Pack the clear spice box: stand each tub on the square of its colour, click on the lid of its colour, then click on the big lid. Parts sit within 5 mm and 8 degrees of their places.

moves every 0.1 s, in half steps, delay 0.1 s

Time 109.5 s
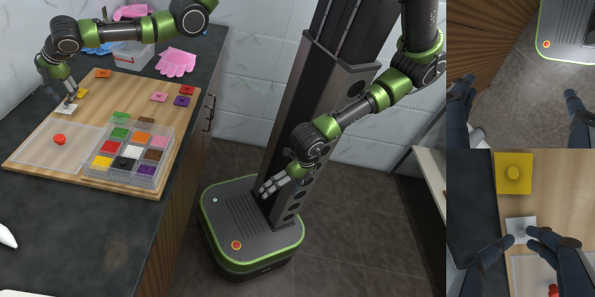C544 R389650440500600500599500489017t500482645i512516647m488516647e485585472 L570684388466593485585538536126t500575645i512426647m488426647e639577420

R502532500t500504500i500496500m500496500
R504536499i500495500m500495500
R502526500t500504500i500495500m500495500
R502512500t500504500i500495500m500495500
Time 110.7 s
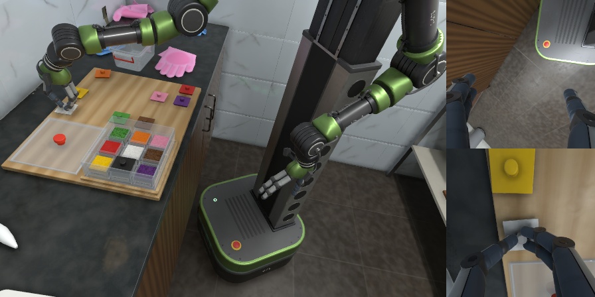C544 R389655440500600500599500489004t500488645i512508646m488510646e484584472 L570684388466593485585538536126t500575645i512426647m488426647e639577420

R533470478m500490496
R558456460
R585444439500502500500
R603436424
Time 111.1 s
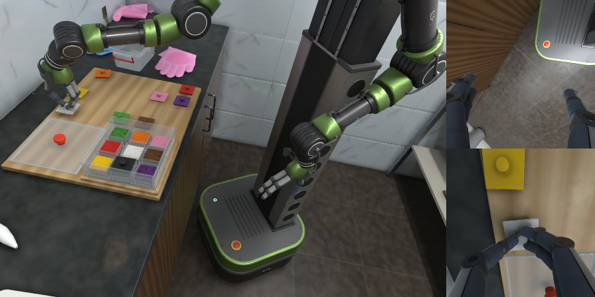C544 R394651436500600500599500489004t500488644i512508646m488510646e491588471 L570684388466593485585537536126t500575645i512426647m488426647e639577420

R613434416500504500500
R619438413
R623442412
R625448410500502498500
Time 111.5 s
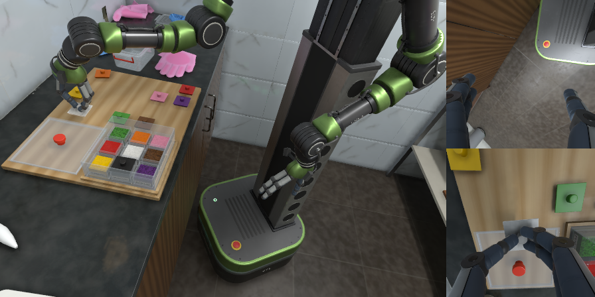C544 R412640422499600500599501487004t500488644i512508646m488510646e502593469 L570684388465593485585538536126t500575645i512426647m488426647e639577420

R625452410
R626458408500504498500
R628466407
R623478410
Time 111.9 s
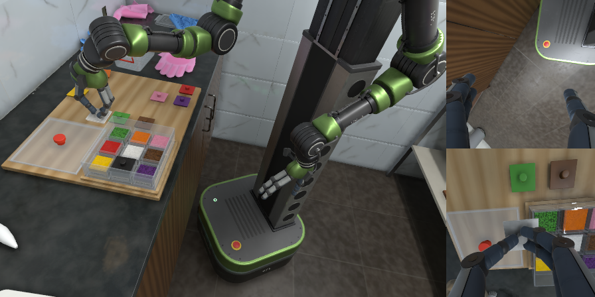C544 R430634409499600500599500486004t500488644i512508646m488510646e508594466 L570684388466593485585538536126t500575645i512426647m488426647e639577420

R613488416500502500500
R594498431
R569508450
R544512470500502498500
